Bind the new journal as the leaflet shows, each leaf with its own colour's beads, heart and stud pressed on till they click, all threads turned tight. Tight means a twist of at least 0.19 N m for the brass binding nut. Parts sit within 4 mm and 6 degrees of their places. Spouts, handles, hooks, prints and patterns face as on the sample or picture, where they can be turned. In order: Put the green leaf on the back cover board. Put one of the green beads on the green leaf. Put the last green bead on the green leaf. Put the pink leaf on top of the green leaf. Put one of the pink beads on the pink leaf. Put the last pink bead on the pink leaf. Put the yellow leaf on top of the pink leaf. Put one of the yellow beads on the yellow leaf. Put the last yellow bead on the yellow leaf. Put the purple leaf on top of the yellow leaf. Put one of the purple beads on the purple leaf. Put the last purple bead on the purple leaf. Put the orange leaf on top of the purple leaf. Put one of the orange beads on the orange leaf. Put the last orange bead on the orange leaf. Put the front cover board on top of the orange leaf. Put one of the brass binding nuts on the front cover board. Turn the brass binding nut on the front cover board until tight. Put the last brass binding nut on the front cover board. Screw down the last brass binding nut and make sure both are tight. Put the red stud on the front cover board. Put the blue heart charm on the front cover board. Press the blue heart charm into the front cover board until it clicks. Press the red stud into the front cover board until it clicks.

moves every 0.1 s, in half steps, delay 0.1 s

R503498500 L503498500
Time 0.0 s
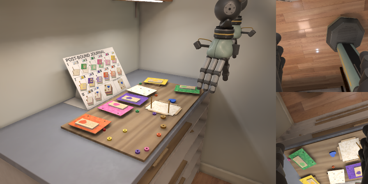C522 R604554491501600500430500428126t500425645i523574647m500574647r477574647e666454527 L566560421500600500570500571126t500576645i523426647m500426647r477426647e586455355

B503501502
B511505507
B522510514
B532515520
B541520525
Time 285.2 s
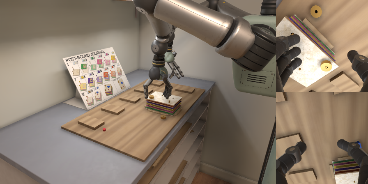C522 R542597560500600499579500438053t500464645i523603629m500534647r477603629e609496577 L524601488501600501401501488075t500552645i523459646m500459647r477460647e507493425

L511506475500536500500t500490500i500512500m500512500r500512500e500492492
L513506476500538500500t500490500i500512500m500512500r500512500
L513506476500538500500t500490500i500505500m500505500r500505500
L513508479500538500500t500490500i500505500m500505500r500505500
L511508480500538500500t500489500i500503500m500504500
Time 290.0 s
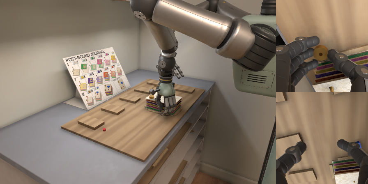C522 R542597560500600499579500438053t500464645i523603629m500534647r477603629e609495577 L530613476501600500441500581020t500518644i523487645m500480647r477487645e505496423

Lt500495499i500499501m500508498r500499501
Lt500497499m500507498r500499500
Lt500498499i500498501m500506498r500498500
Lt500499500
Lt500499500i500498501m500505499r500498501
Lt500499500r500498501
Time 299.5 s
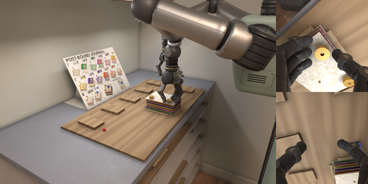C522 R542597560500600499579500438053t500464645i523603629m500534647r477603629e609495577 L538605488502600500412501453034t500527645i523476647m500475647r477476646e505502430

L501500496500396500500e494518497
L500498497500396500500
L501498499500396500500e499512501
L501498499500396500500e506494506
L501498499500394500500e504494504
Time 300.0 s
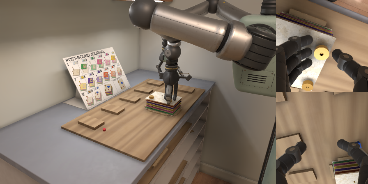C522 R542597560500600499579500438053t500464645i523603629m500534647r477603629e609496577 L538605488501600501501501400034t500527645i523476647m500475647r477476646e504505430

L501498499500394500500
L501500496500412500500
L500498497500452500500
hold
hold
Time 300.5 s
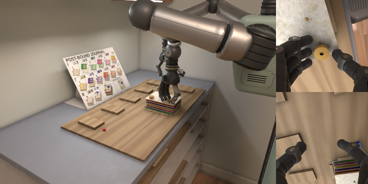C522 R542597560500600499579500438053t500464645i523603629m500534647r477603629e609495577 L538605488501600501558500419034t500527645i523476647m500475647r477476646e503507429

L504500499t500498500i500501500m500502500e503494503
L504502499500504500500t500495500i500505500m500505500r500504501
L504500499500506500500t500494500m500506500
L501498499500506500500t500494500i500505500m500506500r500504500
L500498497501506501500t500498499i500501499m500501499r500501499
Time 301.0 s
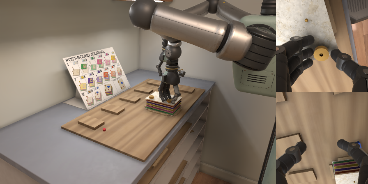C522 R542597560500600499579500438053t500464645i523603629m500534647r477603629e609496577 L539606488501600500556500417026t500522645i523480647m500479647r477479647e504506430

L500500497501512501500t500496498i500501499m500502499r500501499
L500498497500548500500t500493497i500502499m500504498r500503499
L501498499500584500500
L501498499500600500500t500493498i500503500m500505499e506482503
L501498499500604500500t500493498m500506499r500502500
